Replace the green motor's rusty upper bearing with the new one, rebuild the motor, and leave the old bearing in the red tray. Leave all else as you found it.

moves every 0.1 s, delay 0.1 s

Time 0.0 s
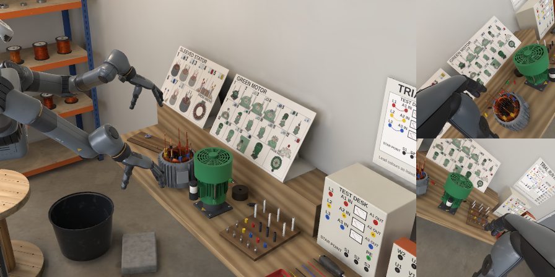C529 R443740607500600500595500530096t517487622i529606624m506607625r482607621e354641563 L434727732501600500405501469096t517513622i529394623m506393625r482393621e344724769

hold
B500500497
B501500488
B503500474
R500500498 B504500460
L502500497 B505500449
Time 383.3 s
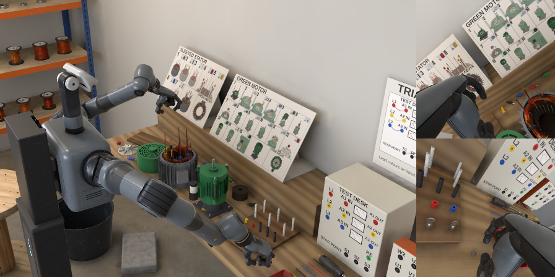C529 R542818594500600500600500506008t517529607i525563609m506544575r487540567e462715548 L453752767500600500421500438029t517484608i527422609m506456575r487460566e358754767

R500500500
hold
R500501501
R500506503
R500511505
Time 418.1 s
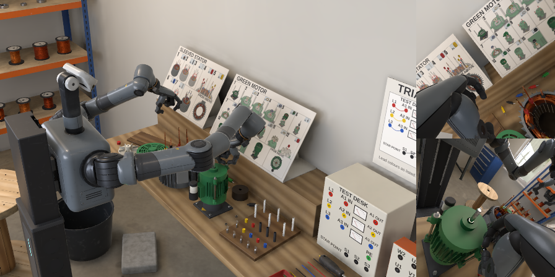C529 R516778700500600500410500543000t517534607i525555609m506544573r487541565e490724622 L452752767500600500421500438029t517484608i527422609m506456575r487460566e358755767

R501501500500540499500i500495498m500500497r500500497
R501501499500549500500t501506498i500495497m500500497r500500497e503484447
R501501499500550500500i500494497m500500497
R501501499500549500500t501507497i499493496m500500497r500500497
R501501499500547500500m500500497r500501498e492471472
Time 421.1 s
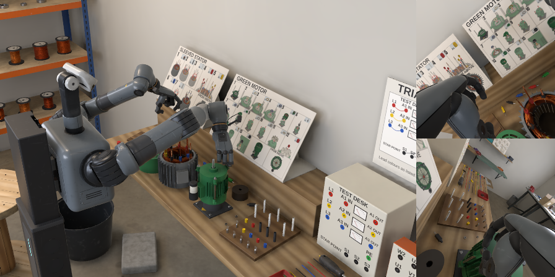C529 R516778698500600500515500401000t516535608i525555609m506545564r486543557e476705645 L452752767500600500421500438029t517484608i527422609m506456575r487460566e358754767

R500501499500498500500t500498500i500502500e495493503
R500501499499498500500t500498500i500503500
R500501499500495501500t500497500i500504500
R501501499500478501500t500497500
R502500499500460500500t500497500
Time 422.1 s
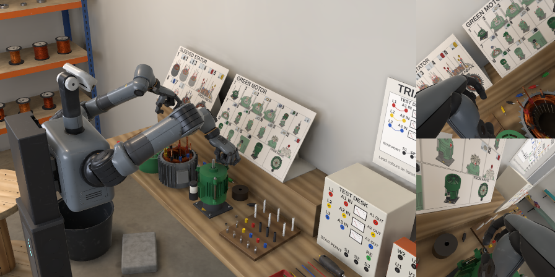C529 R517779698500600500595500467006t516530608i525561609m506544566r487542559e480692624 L452752767500600500421500438029t517484608i527422609m506456575r487460566e358755767

R501499501500450501500m500500506r500499505
R501499501501449500500m500500505r500499505e505499456
R501500501501449501500m500499505r500499504
R502499501501450501500e503505465
R502499501501451501500
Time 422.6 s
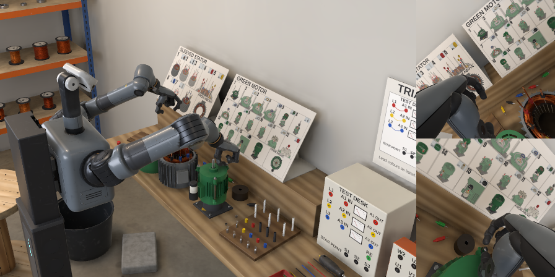C529 R517778699500600499582501558004t517531607i525561609m506544574r487541566e483692603 L453752767500600500421500438029t517484608i527422609m506456575r487460566e358754767

R502500501501459501500r500500501e499500486
R502500501501467501500
R502499502501471500500
R501499502501471500500e507515494
R500500501500471500500e514533489
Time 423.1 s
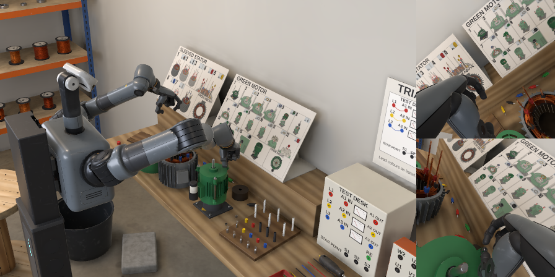C529 R517778700500600500530500595004t517531607i525561609m506544574r487541567e483694599 L452752767500600500421500438029t517484608i527422609m506456575r487460566e358754767

R500501500500469500500e516543489
R500501500500466500500e515547496
R499500501500460501500e513547508
R499499501500454501500
R499499502501451500500
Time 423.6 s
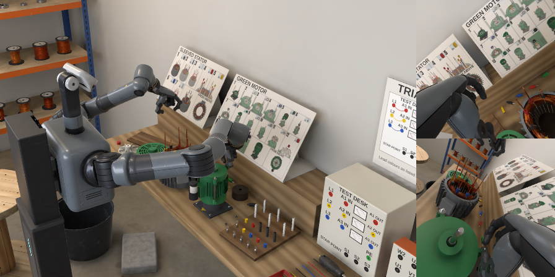C529 R517779699500600499463501593004t517531607i525561609m506544574r487541567e491717600 L453752767500600500421500438029t517484608i527422609m506456575r487460566e358754767

R498499502501449500500e502519547
R497500501500449500500
R498498501500454500500
R498499501499471500500
R499499501499489499500
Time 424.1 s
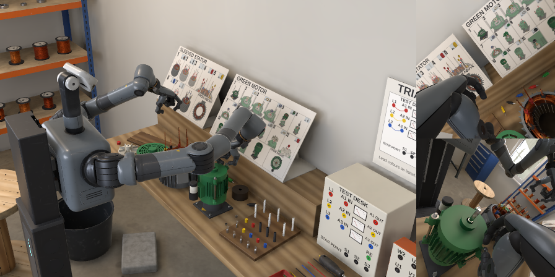C529 R516779700499600501408499538004t517531607i525561609m506544574r487541567e489725623 L452752768500600500421500438029t517484608i527422609m506456575r487460566e358754767

hold
hold
hold
hold
hold
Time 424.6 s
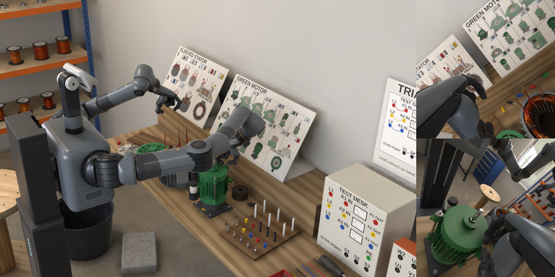C529 R516779700500600500407500537004t517531607i525561609m506544574r487541567e489725624 L453752767500600500421500438029t517484608i527422609m506456575r487460566e358754767

hold
R500499500
R500499500500501500500t500505500i499495500
hold
R500500500500502500500i499495500
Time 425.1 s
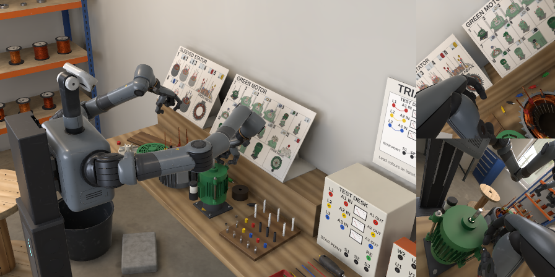C529 R516778700500600500407500538000t517534608i525557609m506544574r487541567e489725624 L453752767500600500421500438029t517484608i527422609m506456575r487460566e358754767

Rt501498500i500495500
R500501500500501500500i500495500
R500501500500502500500t501501499i500499499
Rt501505498i500497497m500500498r500500498
R501501500500505500500t500506498m500500497r500500497
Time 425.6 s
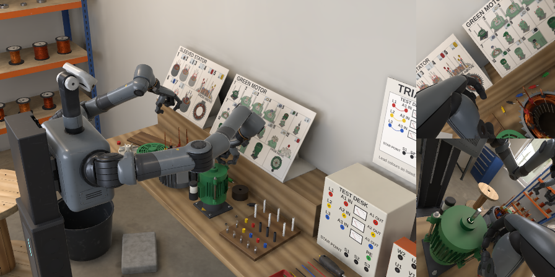C529 R516778700500600500409500541000t517533607i525554609m506544574r487541566e489725623 L452752767500600500421500438029t517484608i527422609m506456575r487460566e358754767

R501500500500522500500e505494474
R502500500500540499500t500506499i499495498m500500497r500500497
R502500499500549500500t501506498m500500497r500500497e503484448
R501501499500550500500t501506498i499494497m500500497
R501501499500548500500t502507497i500493496m500500497r500500497
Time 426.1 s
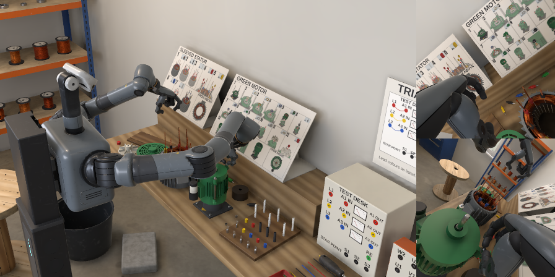C529 R517778700500600499447501585000t517535608i525555609m506544570r487541562e491721607 L452752767500600500421500438029t517484608i527422609m506456575r487460566e358754767

R501501499500546500500m500500497e492470472
R501501499500541500500t502508496i500492495m500500497r500500497
R500501499500537500500t501509496i499491495r500501498e491470492
R500501499500535499500m500501498
R499501499500534499500t502510496m500501498r500501499e497492496
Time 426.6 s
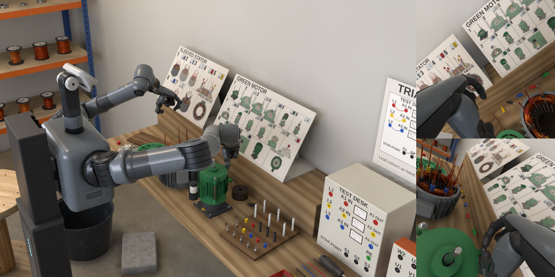C529 R518778699500600499528501596000t516534608i525555609m506544565r487541558e487704594 L452752767500600500421500438029t517484608i527422609m506456575r487460566e358754767

R499501499500535500500
R500501499500538500500i499490494r500501499
R499501499500543499500
R499501500499549499500
R499501500499551499500
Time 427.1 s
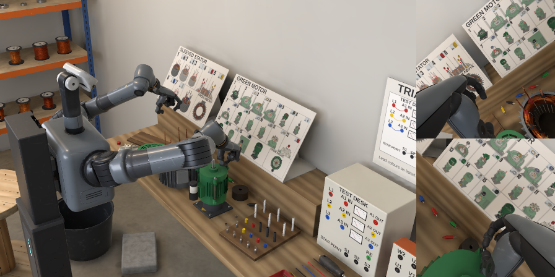C529 R517778698499600500586501551000t516535608i525555609m506545564r486543557e488705598 L453752767500600500421500438029t517484608i527422609m506456575r487460566e358754767

R499501500499551499500e501499540
R499501500499551499500
R499502500499551499500
R499502500499551499500e495505547
R499502501499551500500
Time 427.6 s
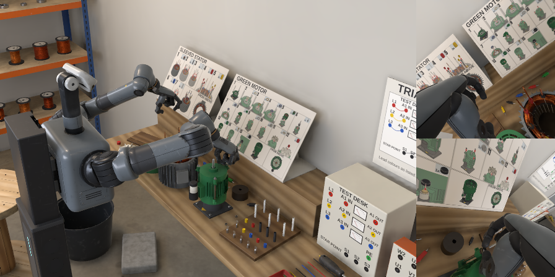C529 R517778698500600501592501461000t516535608i525555609m506545564r486543557e487706619 L452752767500600500421500438029t517484608i527422609m506456575r487460566e358754767

R499501501498552500500
R499502501498551500500e485504545
R499502501498551500500e476492548
R499501501499547500500e474491545
R500501501499530500500
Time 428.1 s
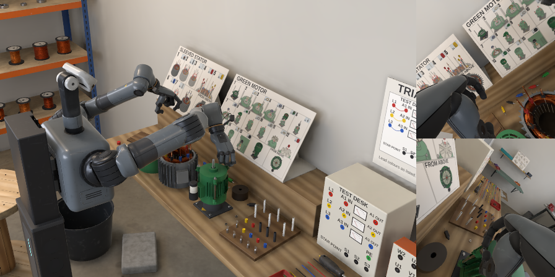C529 R516778698500600500532500405000t516535608i525555609m506545564r486543557e481707638 L452752767500600500421500438029t517484608i527422609m506456575r487460566e358754767

R500501501
hold
R501501501500500500500
Rt502507497i499493496
R501501500500499500500t501502499i500497499e497496503
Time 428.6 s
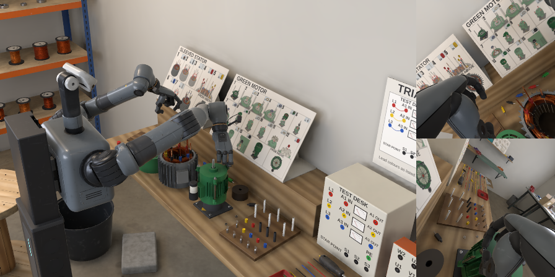C529 R516778698500600500514500401000t516535608i525555610m506545564r486543557e477706645 L452752767500600500421500438029t517484608i527422609m506456575r487460566e358754767

Rt500499500i500501500e495493504
R501501500499498500500t500499500i500502500
Rt500498500i500503500e496496503
R500500500500498500500t500497500i500503500
R500499500500495500500t500496500i500504500
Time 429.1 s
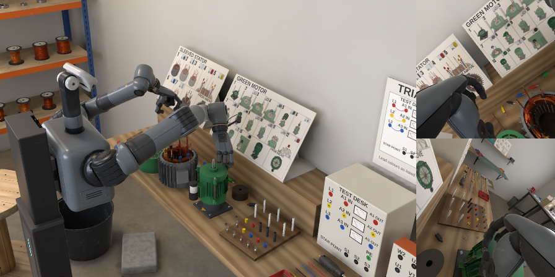C529 R516779698500600500517500401002t516532608i525557609m506545564r486543557e475704646 L453752767500600500421500438029t517484608i527422609m506456575r487460566e358754767

R501500499500478501500t501497500i501504500m500500502r500499501
R502500499500460500500t501500500m500499505r500499505
R502500499500451500500m500500506r500498506
R501500499500450500500t501502500m500500506r500498506
R501499500501449501500m500500506r500499505
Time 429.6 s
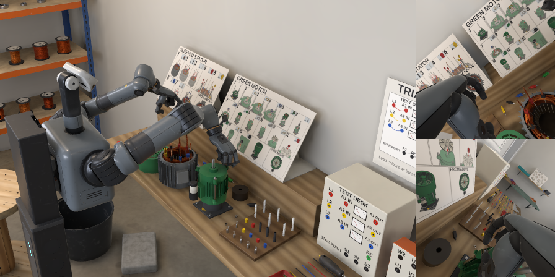C529 R517779698500600499569499428006t517531608i525561609m506544569r487541562e477697637 L452752767500600500421500438029t517484608i527422609m506456575r487460566e358754767

R501500500501449501500
R502500500501450500500e507491458
R502500501501450500500
R501499501501450501500e505499457
R501499501501450501500
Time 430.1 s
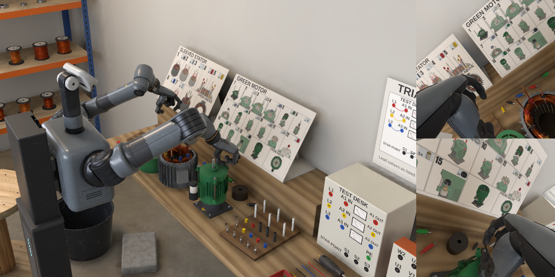C529 R517779698500600499597500523004t517532608i525561609m506544574r487540566e482691611 L452752767500600500421500438029t517484608i527422609m506456575r487460566e358754767

R502499501501449501500
R502500501501450500500e501503474
R502499501501459500500m500500501r500500501
R502499501501467501500
R502500501500471501500
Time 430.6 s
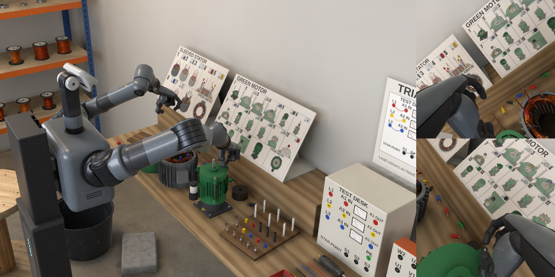C529 R517779699500600500550501587004t517532608i525561609m506544575r487540567e482692600 L453752767500600500421500438029t517484608i527422609m506456575r487460566e358754767

R501500502500471500500e507516494
R500500502500470500500e514535488
R500501500500469500500e516544488
R500500500500467500500e515546496
R500500501500460501500e513547508
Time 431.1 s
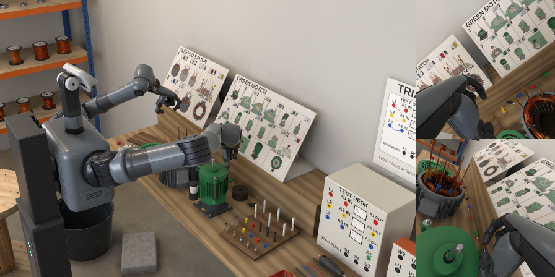C529 R517778700500600499496501600005t517532608i525561609m506544575r487540567e488708596 L453752767500600500421500438029t517484608i527422609m506456575r487460566e358754767

R499501501501454501500
R498500501501450500500
R498500501500449500500e502520548
R498500501500449500500
R498499501500453500500
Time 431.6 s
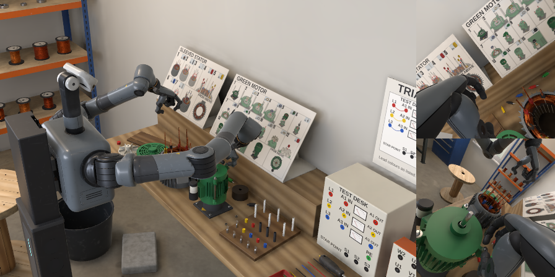C529 R517779699500600500425500566004t517532608i525561609m506544575r487540567e491722609 L453752767500600500421500438029t517484608i527422609m506456575r487460566e358754767

R498499501499472500500
hold
R500499499499498499500
hold
hold
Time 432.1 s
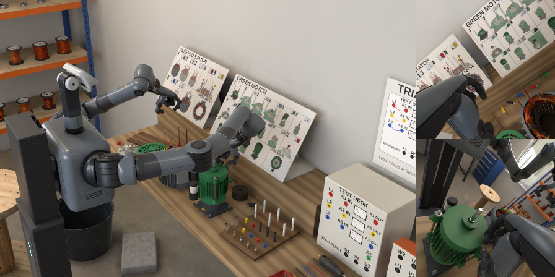C529 R516779700499600500407499537004t517532608i525561609m506544575r487540567e489725624 L452752767500600500421500438029t517484608i527422609m506456575r487460566e358754767

R501500501500501499500t500503500i500496500e500496499
R501500500500502499500t500505500i499494499e501495498
R500499499500502500500
R499500499500502500500t500499500i499494500
R499500500i499495500
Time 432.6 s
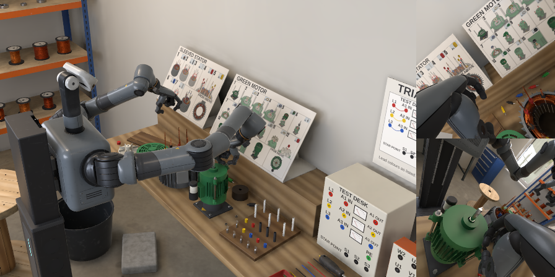C529 R516779700500600500408500539000t517534608i525555609m506544575r487540567e489724623 L453752767500600500421500438029t517484608i527422609m506456575r487460566e358754767

R500500500500502500500t501501499i500499499
Rt501506497i500497497m500500498r500500498
R501501500500505500500t502508497i500496496m500500497r500500497
R501501500500522500500t501505498i500497498
R501500500499540500500i500496498m500500497r500500497e506490456
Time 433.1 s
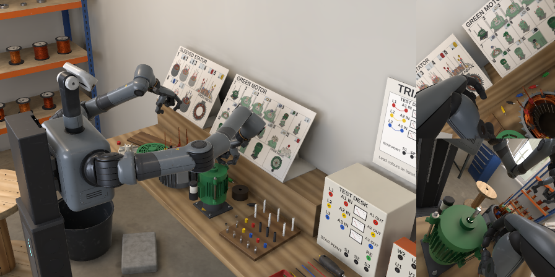C529 R516779700500600500415500553000t518534607i525555609m506544572r487540564e490724618 L453752767500600500421500438029t517484608i527422609m506456575r487460566e358754767

R501500499500549500500t500505498m500500497r500500497
R501500499500550500500t501506498i500495497m500500497
R501500499500548500500t501507498i499494497m500500497r500500497e495476462
R501500499500545500500t502508497i500493496m500500497
R501500499500541499500t502509496i500492495m500500497r500500497e491468484
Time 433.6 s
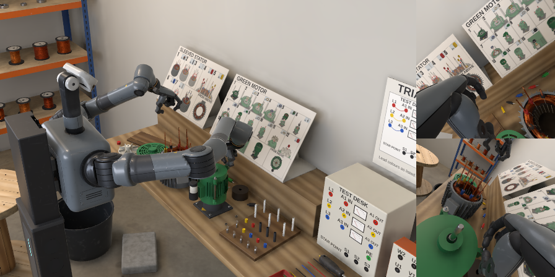C529 R517779699500600499487501599000t517534608i525555609m506544568r487540560e489713597 L452752767500600500421500438029t517484608i527422609m506456575r487460566e358754767

R500500499500537499500t502510496i499491495m500500497r500501497
R500500499500535500500m500500497
R500500499500535500500e497493496
R499500499500536499500i499491494m500501498r500501499
R499500500500538499500
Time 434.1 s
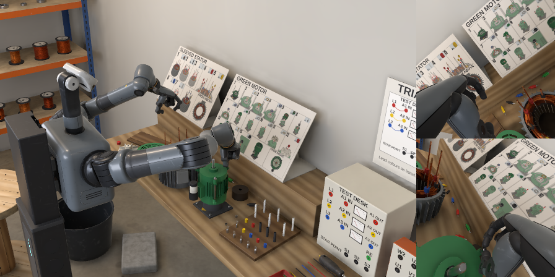C529 R518778699499600499551501586000t516535608i525555609m506544564r487541557e487704594 L453752767500600500421500438029t517484608i527422609m506456575r487460566e358755767

R499500500500544499500
R499500500500548499500
R499501500500550499500
R499501500499551499500e501498540
R499501500499551499500
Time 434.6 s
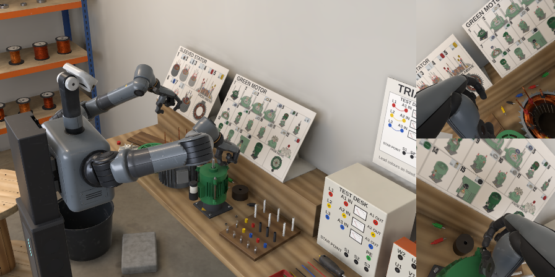C529 R517778698499600501599501516000t516535608i525555609m506545563r487542557e488705606 L452752767500600500421500438029t517484608i527422609m506456575r487460566e358754767

R499501500499551499500
R499501500499552499500e495505547
R499501501498551500500
R499501501498551500500
R499501501499551500500e485503544
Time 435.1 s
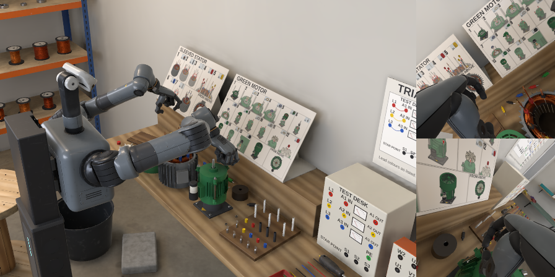C529 R516778698500600501577501437000t516535608i525555609m506545563r487542557e486707624 L452752767500600500421500438029t517484608i527422609m506456575r487460566e358754767

R499501501499551500500e477492547
R499500501498548500500e473492546
R500500501499530500500
hold
R501500500e497498504
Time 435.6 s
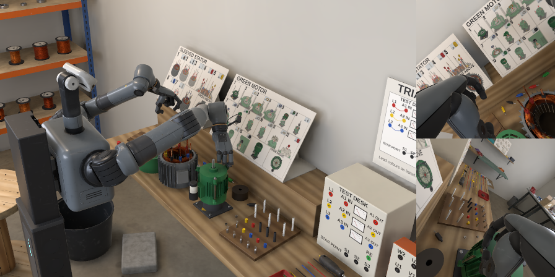C529 R516779698500600500514500401000t516535608i525555609m506545563r487542557e477707644 L452752767500600500421500438029t517484608i527422609m506456575r487460566e358754767

hold
hold
Rt502507497i499493496r500501500
R501500500500499500500t501502499i500497499r500501500e497496502
R501500500500498500500t500499500i500501500r500499500e496495504
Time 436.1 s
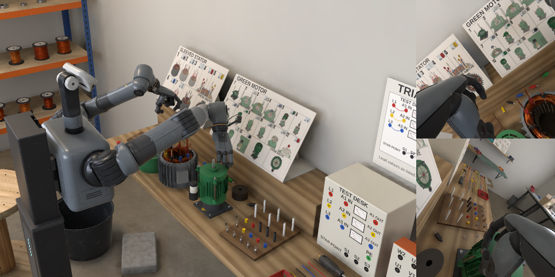C529 R516778698500600500515500401000t516535608i525555609m506545563r486543556e476705645 L452752767500600500421500438029t517484608i527422609m506456575r487460566e358754767

R501500500499498500500t500498500i500502500r500499500e495495503
R501500500499498500500t500498500i500503500
R500500500500495500500t500497500i500503500
R501501499500478500500t500497500i500503500
R502500499500460500500i500503500m500499502r500500502
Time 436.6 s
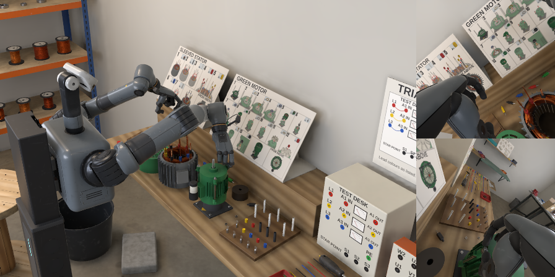C529 R516779698500600500530500405004t516531608i525559609m506545563r487542557e475702644 L453752767500600500421500438029t517484608i527422609m506456575r487460566e358754767

R501499499501451500500t501500500m500499506r500499505
R501499499501449500500m500498507r500499507
R501500500500449500500m500499507r500498506
R502500500500449501500m500500506r500499505
R502500500501450501500r500500503e507490457
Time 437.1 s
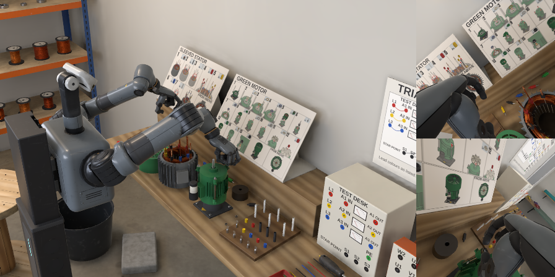C529 R517779698500600499591499459004t517531608i525561609m506543571r487540564e479693629 L452752767500600500421500438029t517484608i527422609m506456575r487460566e358754767

R501500500501450501500
R501499501501450500500
R501500501501450500500e505504460
R502500501501450501500
R501500501501452501500m500500501
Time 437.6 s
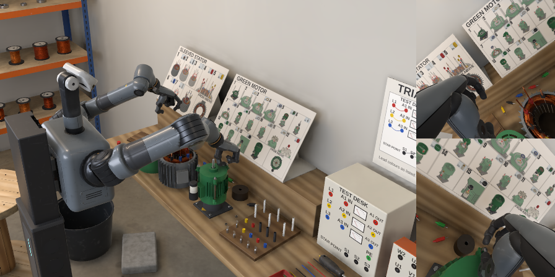C529 R517779699500600499587500550004t517531608i525561609m506544574r487540566e482692607 L453752767500600500421500438029t517484608i527422609m506456575r487460566e358754767

R502500501501460501500e499500487
R502500501501467501500r500500501
R502499502500471500500
R501500501500471500500e507515495
R500500502500470500500e514534488
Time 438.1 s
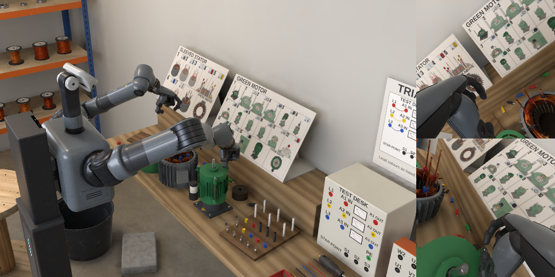C529 R517778700500600500531500595004t517531608i525561609m506544575r487540567e483694599 L452752767500600500421500438029t517484608i527422609m506456575r487460566e358754767

R500501500500469500500e516544488
R500500500500466501500e515547496
R500500501500460501500e513547507
R499500501501454500500
R498500501501450500500
